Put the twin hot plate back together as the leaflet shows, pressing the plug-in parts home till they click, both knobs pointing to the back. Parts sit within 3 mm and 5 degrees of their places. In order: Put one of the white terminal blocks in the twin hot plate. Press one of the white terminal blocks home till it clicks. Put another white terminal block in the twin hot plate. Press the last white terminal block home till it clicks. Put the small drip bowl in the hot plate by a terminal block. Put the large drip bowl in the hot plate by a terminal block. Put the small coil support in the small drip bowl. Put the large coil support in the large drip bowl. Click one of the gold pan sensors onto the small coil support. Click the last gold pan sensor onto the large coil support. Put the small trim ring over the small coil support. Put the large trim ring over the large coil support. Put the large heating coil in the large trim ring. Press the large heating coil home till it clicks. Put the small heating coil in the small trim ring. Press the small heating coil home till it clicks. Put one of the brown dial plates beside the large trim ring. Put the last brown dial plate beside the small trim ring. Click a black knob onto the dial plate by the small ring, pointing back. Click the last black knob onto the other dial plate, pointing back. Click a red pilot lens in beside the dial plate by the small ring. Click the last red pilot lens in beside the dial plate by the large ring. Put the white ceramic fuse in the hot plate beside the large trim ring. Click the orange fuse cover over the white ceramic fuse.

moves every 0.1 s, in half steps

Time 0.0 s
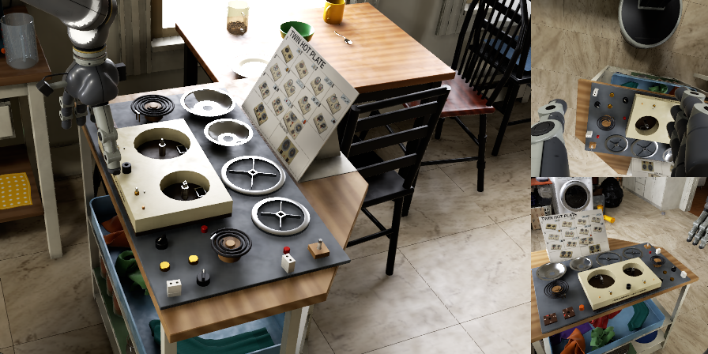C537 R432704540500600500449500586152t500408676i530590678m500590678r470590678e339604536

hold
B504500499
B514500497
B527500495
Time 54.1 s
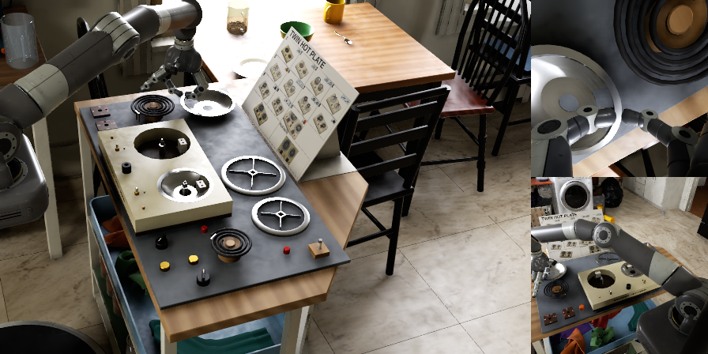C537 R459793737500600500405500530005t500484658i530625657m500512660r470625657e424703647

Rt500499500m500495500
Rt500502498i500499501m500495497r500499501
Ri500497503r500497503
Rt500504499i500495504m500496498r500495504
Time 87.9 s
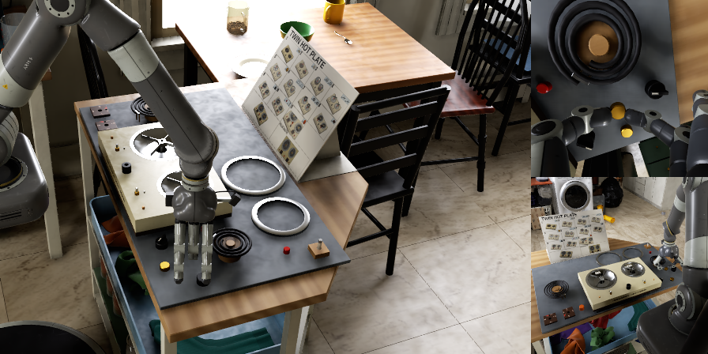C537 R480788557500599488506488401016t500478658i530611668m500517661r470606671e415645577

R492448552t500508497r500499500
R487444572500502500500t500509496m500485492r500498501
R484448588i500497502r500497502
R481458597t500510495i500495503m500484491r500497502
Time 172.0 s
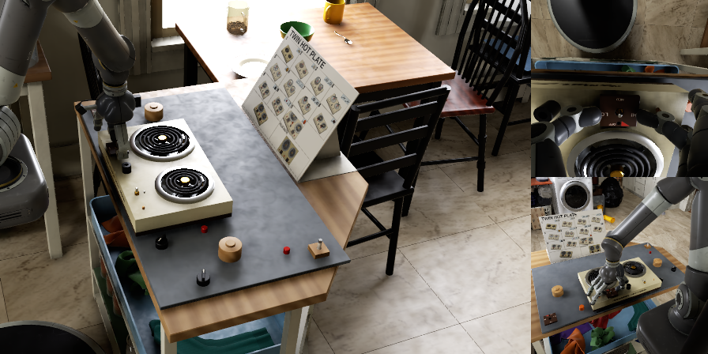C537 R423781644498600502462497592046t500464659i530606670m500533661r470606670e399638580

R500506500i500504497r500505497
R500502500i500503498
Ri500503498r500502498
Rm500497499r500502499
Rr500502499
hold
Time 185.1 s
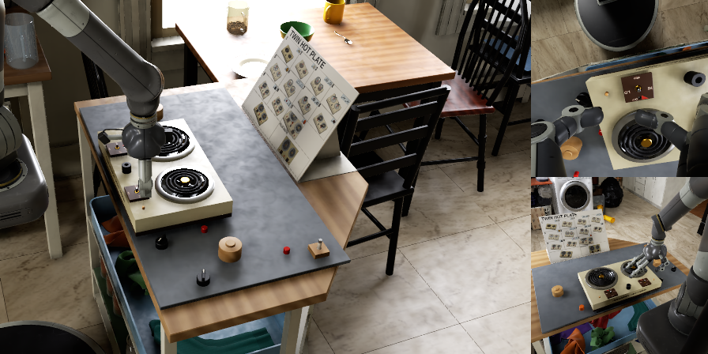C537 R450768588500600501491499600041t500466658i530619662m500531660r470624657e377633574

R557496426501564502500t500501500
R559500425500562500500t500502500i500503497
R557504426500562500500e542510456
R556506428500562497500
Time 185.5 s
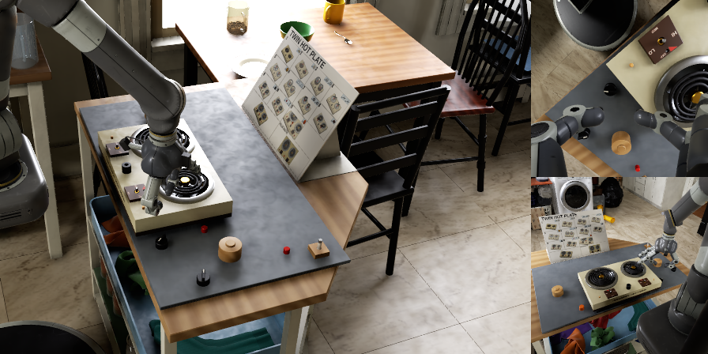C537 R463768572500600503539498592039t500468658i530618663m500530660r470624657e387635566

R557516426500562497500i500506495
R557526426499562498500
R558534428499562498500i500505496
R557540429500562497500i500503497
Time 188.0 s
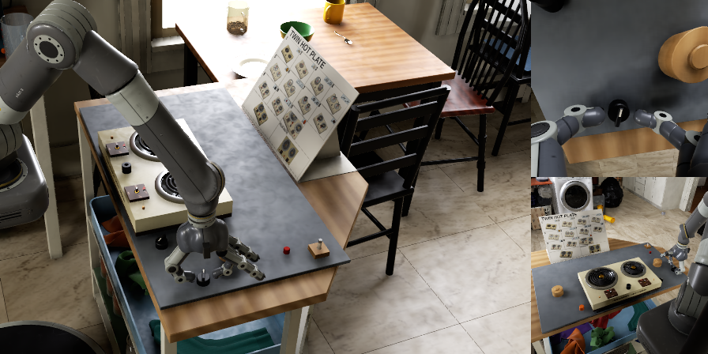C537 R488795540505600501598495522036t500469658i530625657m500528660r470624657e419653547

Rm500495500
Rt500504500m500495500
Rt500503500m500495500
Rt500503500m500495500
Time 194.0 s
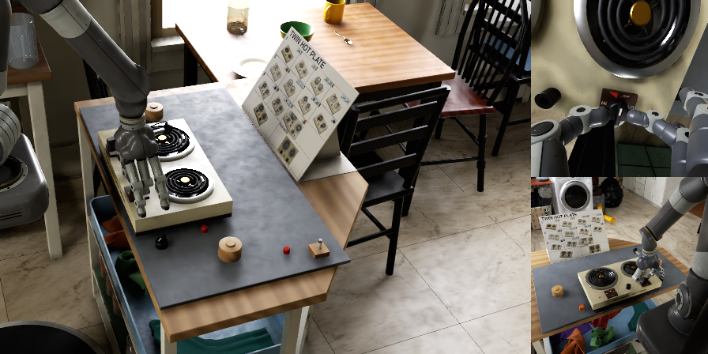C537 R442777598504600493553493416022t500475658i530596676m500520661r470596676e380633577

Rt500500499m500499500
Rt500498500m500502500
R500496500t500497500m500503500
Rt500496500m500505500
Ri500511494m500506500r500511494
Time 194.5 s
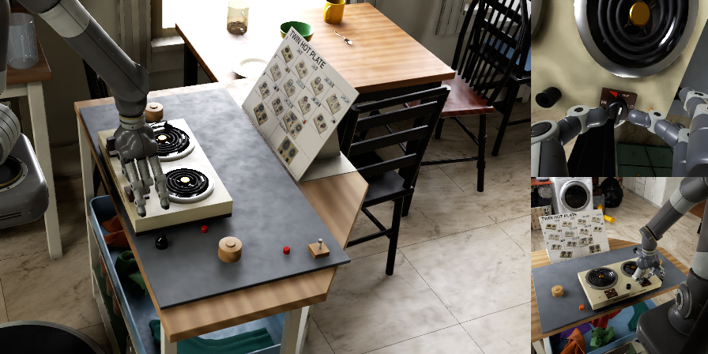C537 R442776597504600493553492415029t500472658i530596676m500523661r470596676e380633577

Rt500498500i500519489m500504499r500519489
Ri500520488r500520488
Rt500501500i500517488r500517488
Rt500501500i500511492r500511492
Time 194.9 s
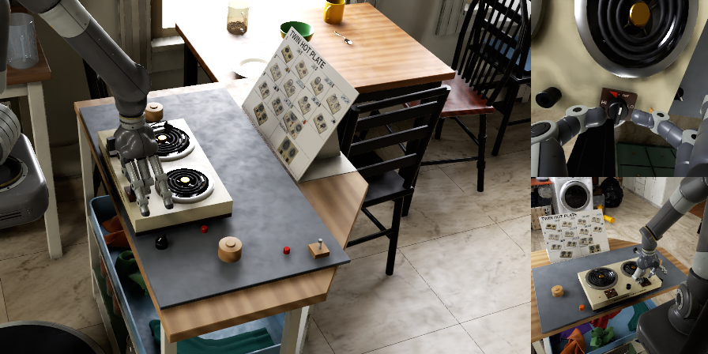C537 R442776597504600493553492415032t500471658i530619662m500526660r470619662e380633577

R499488498t500498500i500507494m500503500r500507494
R500468497t500497500
R507454490499486498500r500501499
R518448471498464497500i500505496r500505496
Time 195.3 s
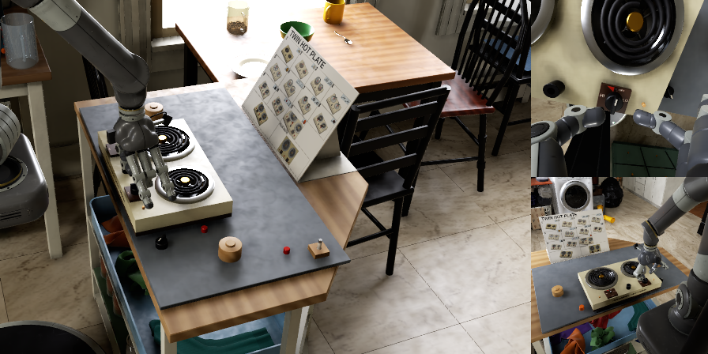C537 R444769596506600493560491420037t500469658i530620661m500529660r470621660e373632577

R527458457496448498500i500505496r500505496
R532478450496440498500r500502498
R534500449496438495500
R533518447496436495500r500501499
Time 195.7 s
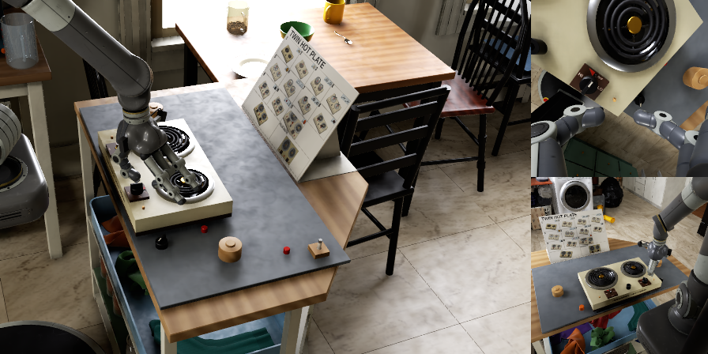C537 R451766585511599495589488455038t500468658i530625657m500529660r470622659e369632576

R532528446498436494500
R533534447498438494500
R530538450498442494500
R528548454500446493500
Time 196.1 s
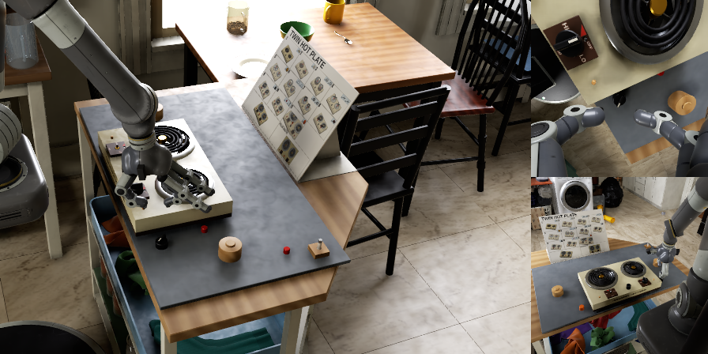C537 R458774574516599500599484500038t500468658i530625657m500529660r470623658e378633573

R522554463501456494500
R513560475499472496500e563514470
R506554488500486497500
R502540496500492497500
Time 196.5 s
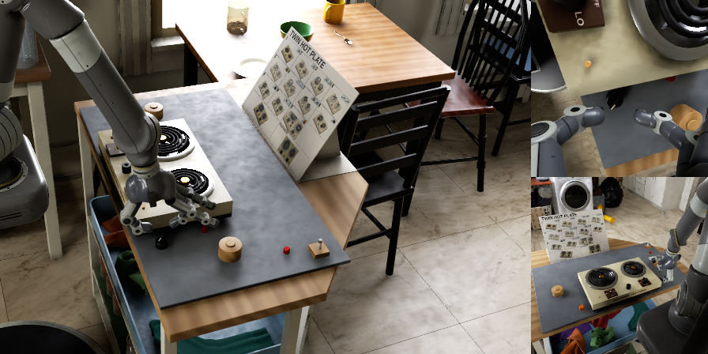C537 R461786569518598504596482519038t500468658i530625657m500529660r470623658e392636567

R502524499499496498500
hold
hold
hold
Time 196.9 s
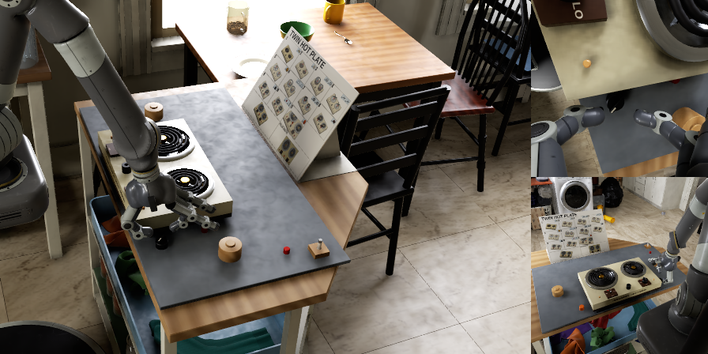C537 R461788569518598504596481520038t500468658i530625657m500529660r470623658e395637567

R498500501
hold
R500502500
R500510500
R500520500
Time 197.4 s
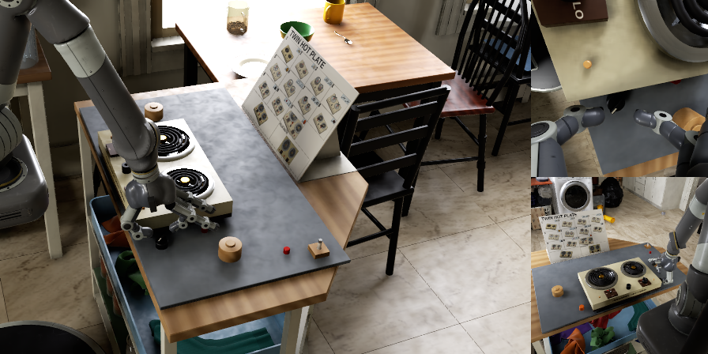C537 R461789569518598504596481520038t500468658i530625657m500529660r470623658e396637566

R503528500
R500530500
R500524500
R500514500
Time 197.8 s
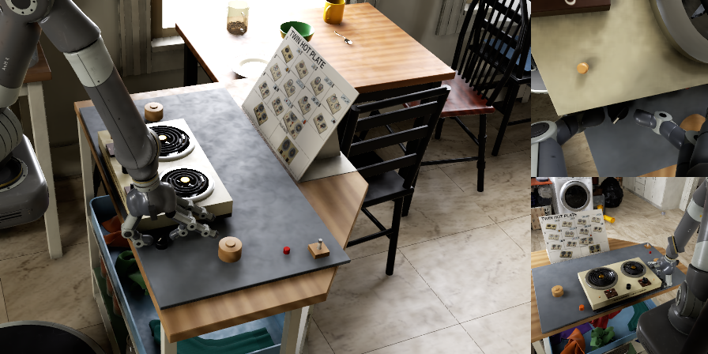C537 R461795569518598504596481520038t500468658i530625657m500529660r470623658e402639565

R500506500
hold
hold
Rt500504500m500496500r500501499
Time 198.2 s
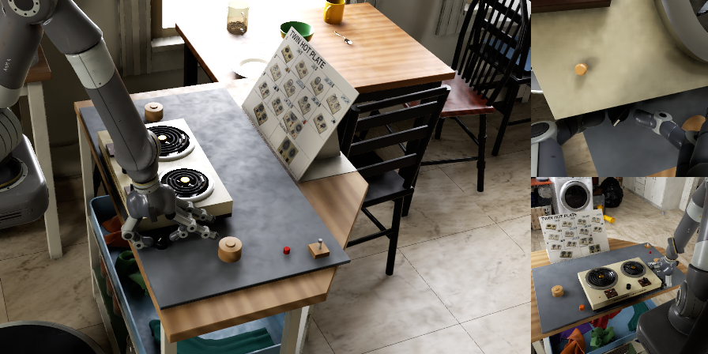C537 R461795569518598504596481520038t500468658i530625657m500529660r470623658e403640565

Rt500505500m500495500
Rt500505500m500495500
Rt500504500m500495500r500502498
Rm500495500
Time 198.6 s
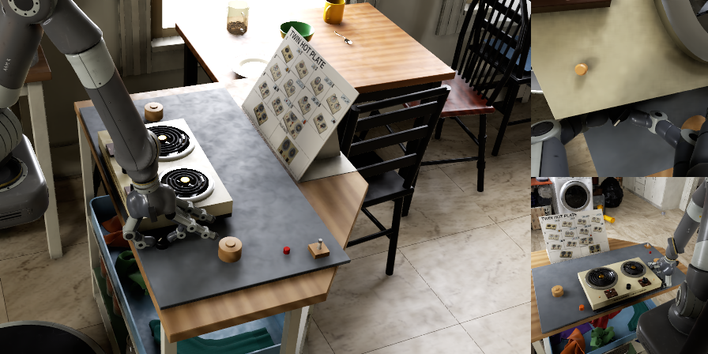C537 R461795569518598504596481520026t500473658i530625657m500523660r470622659e403640565

Rt500503500m500495500
Rt500499500m500499500
Rt500500499i500499501m500497498r500502498
Rt500501498i500495505m500495497r500498502
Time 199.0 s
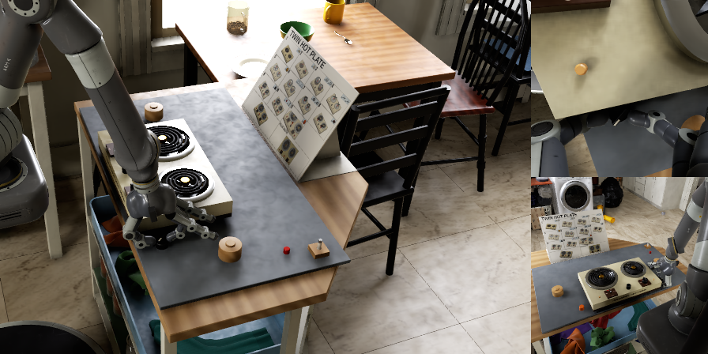C537 R461795569518598504596481520024t500473658i530624657m500521660r470621660e403640565

Ri500493506r500494505
Rt500503499i500492507m500495499r500493505
R500494500i500492506r500494505
R500488500i500492506r500497502
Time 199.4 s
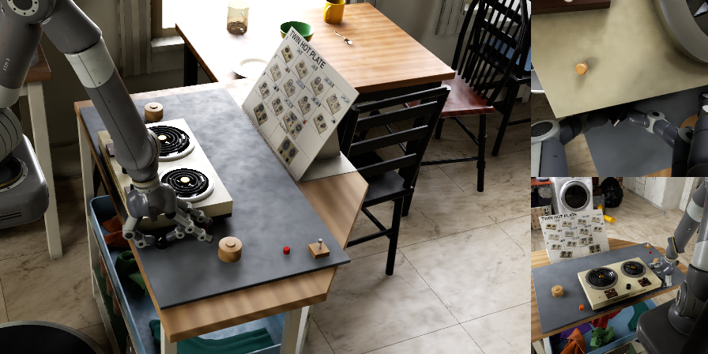C537 R461795569518598504596481520024t500474657i530614666m500520660r470611668e402640565

R500476500t500504499i500494504m500495498
R500466500i500494504r500501499
R500470500
R500482500i500495503m500494497r500503498
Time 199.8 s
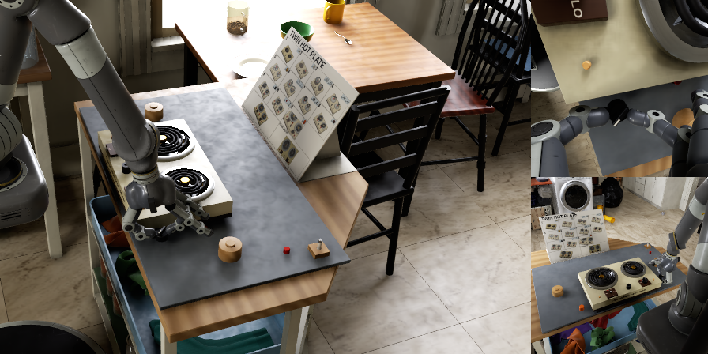C537 R461789569518598504596481520023t500474658i530608670m500521661r470607671e396637566

R500492500
hold
Ri500497501
hold
R500498500i500498501m500493496
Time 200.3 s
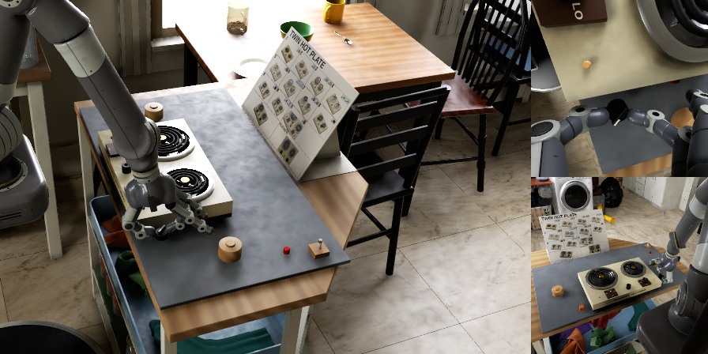C537 R461788569518598504596481520023t500474658i530603672m500521661r470610669e395637567

R498480504500496500500t500509497i500501500m500486493r500503498
R496458508500492500500t500510495m500483491
R491432517500484500500t500511495m500482491
R483416531500472500500m500481490
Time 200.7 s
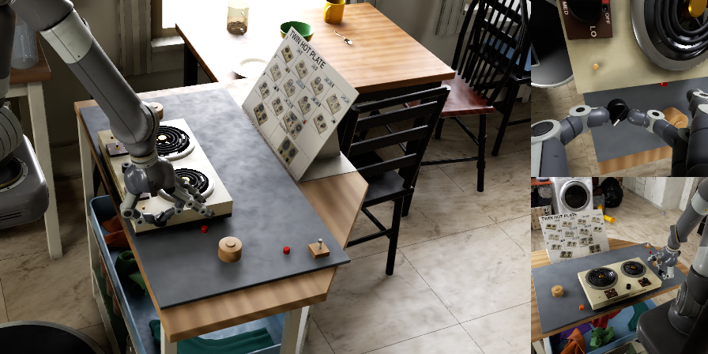C537 R460777572518598505594481529023t500474658i530604672m500520661r470613667e385634569

R475422549500456500500t500512495r500499500
R467440565501440502500t500513494m500480489
R464452572501434502500
R463456573501434502500i500499500m500479488r500494504
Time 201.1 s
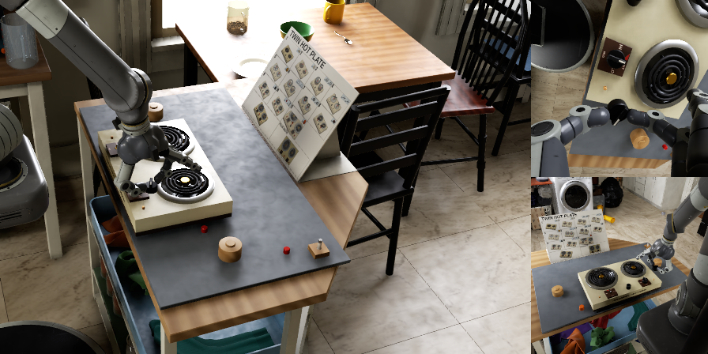C537 R452763586515598512572481567023t500474658i530604672m500520661r470611668e368632576

R461466575501432502500t500514493i500498501m500478488r500492505
R462480576501432502500i500497501m500477487r500492505
R464492575501432502500t500515492i500496502m500477486
R463498573501432502500i500496502m500476486r500496502
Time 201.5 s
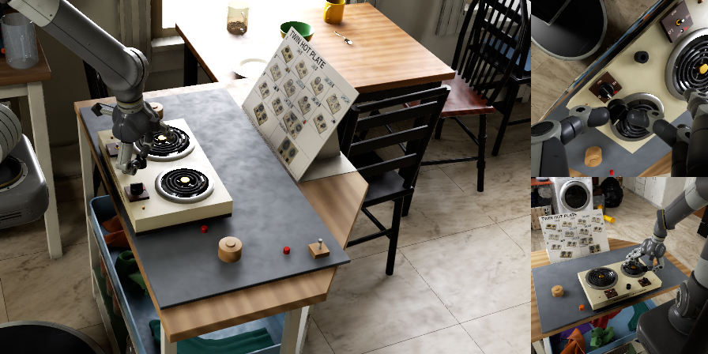C537 R444759603507598517530481594023t500474659i530600674m500520661r470603673e361632578

R463504573501432502500i500496502m500475485
R462510576502432503500t500516491i500496502r500496502
R464514575502434503500
R464514575503434500500i500498501r500496502
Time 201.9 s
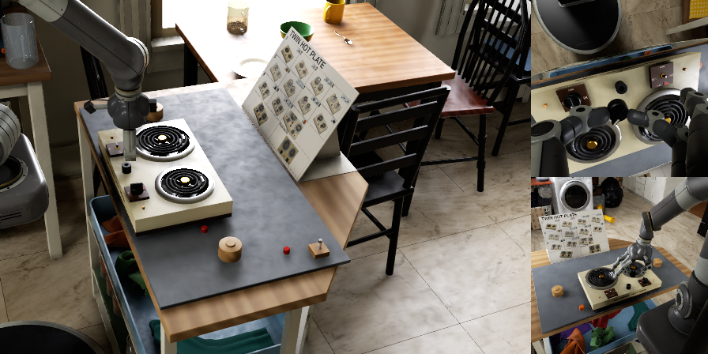C537 R435761619496598518480481596023t500474659i530596676m500520661r470599675e365632578

R462516576503432500500
R462518576503434500500
R466518571501436502500
R467520565501440502500
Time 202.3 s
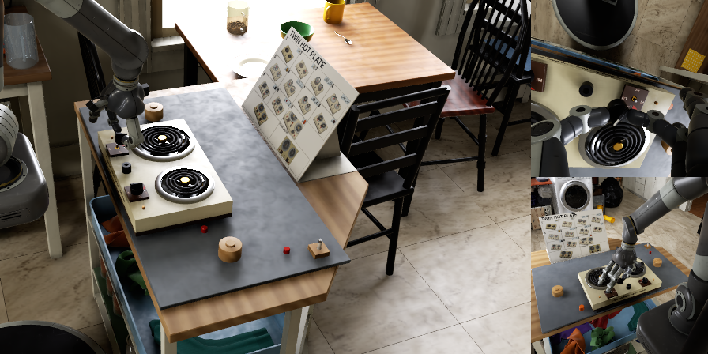C537 R427765635487598514436481574023t500474659i530596676m500520661r470597676e375633579

R472528559503450500500
R478534547503462500500
R486532528502476499500
R492526513502488499500
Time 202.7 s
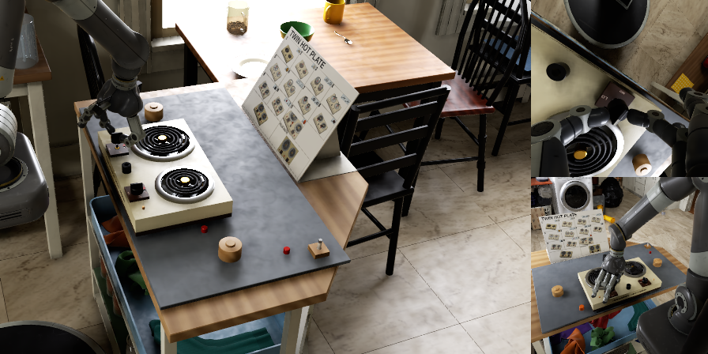C537 R423772644484598511419480555023t500474659i530596676m500520661r470597676e386635583

R495516504
hold
hold
hold
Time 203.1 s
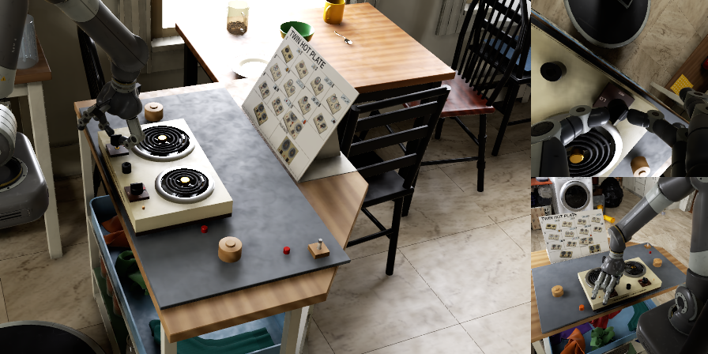C537 R422773644484598512419480555023t500474659i530596676m500520661r470597676e388635584

R503502500
R503506500500502497500
R501510502
R500510500
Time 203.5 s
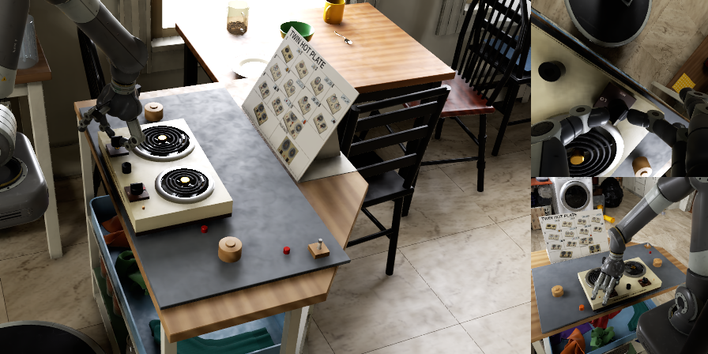C537 R423775644485598512419481555023t500474659i530596676m500520661r470597676e389635584

R500512500e516504498
R500514500
R500514500
R500514500
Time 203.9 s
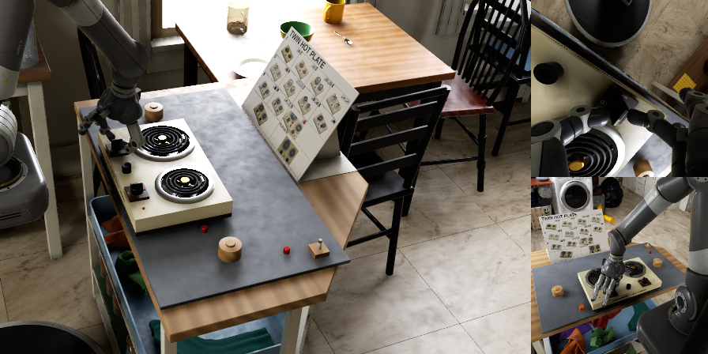C537 R423777644485598512419481555023t500475658i530596676m500521661r470597676e392636584

R500518500
R500522500
hold
hold
R498510501
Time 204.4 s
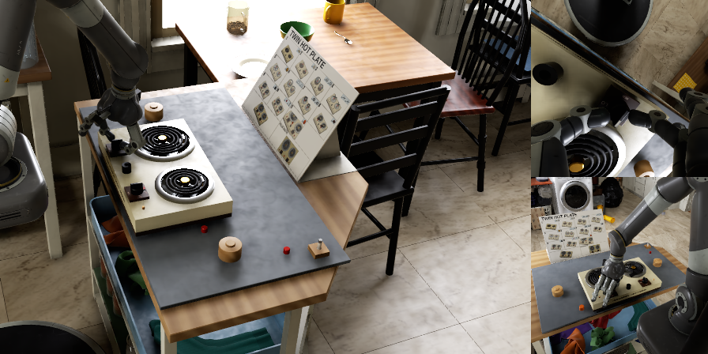C537 R423778644485598512419481555024t500475657i530596676m500522659r470597676e393636584

R498502501
R498496501
R498492501
R500492500
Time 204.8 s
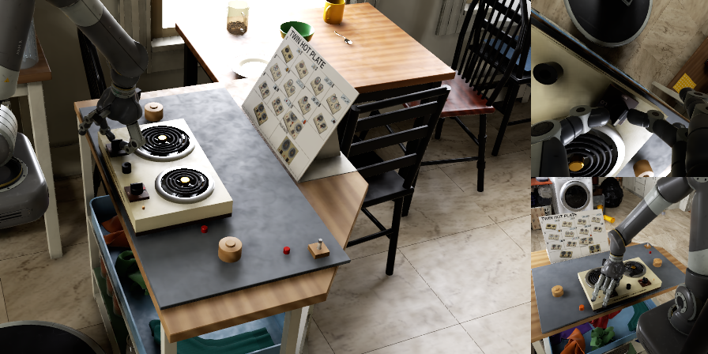C537 R423777644485598512419481555023t500474659i530596676m500520661r470597676e392636584

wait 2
Rt500513493i500499500m500481489r500499500
Rt500504498m500493497
Rt500499500i500501500m500501500r500501500
Rt500497500i500501500m500502500r500501500
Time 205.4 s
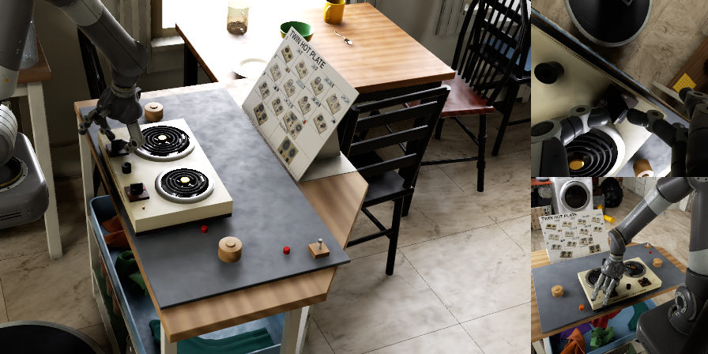C537 R423777644485598512419481555023t500474659i530596676m500520662r470597676e392636584

Rt500496500m500504499
Rt500494500i500505497m500507500r500505497
Rt500498500i500516491m500506499r500515491
Ri500518489m500503499r500520487
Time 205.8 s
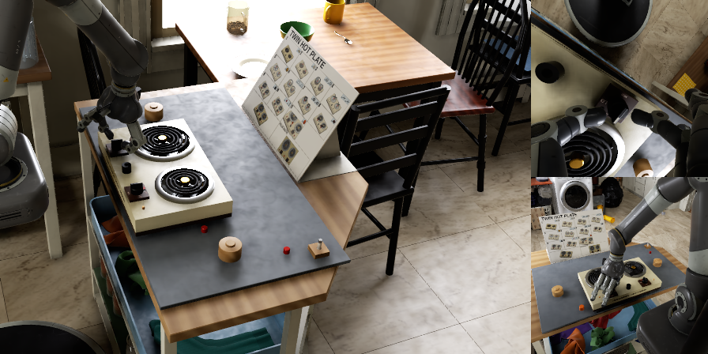C537 R423777644485598512419481555034t500470658i530606671m500527661r470606671e391636584

Ri500518488r500516489
Rt500501500i500514490r500513490
R500496500i500510492r500509493
R500478500
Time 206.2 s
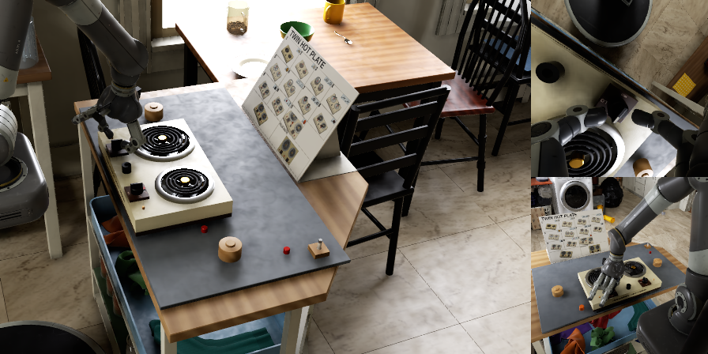C537 R423776644485598512419481555033t500471658i530622659m500527660r470623659e391636584

R505460496499502498500t500505500i500503497m500496500r500503497
R530452480499510498500t500502499i500501499m500496499r500501500
R560456460497518500500t500506497i500496504m500489495r500495504
R582472445497524500500t500500499i500501500m500497499r500501500
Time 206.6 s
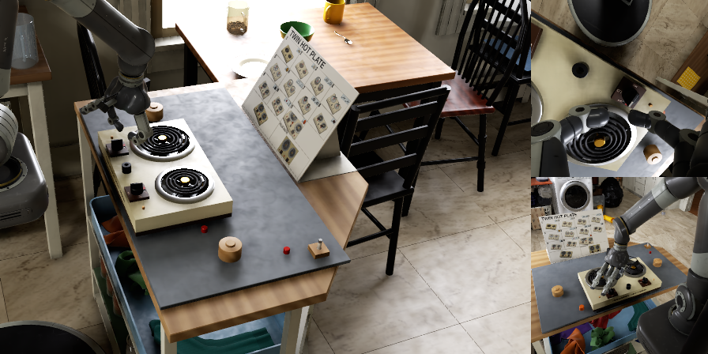C537 R432766638487598512424483563021t500475657i530623659m500519658r470622659e384634581

R590488439497528500500t500506498i500496503m500491497r500497503
R592496440496530498500t500501501i500502498m500503502r500503498
R592498440496530498500t500503499i500501499m500497499r500499501
R591500438498528497500t500499501i500503497m500505503r500502498
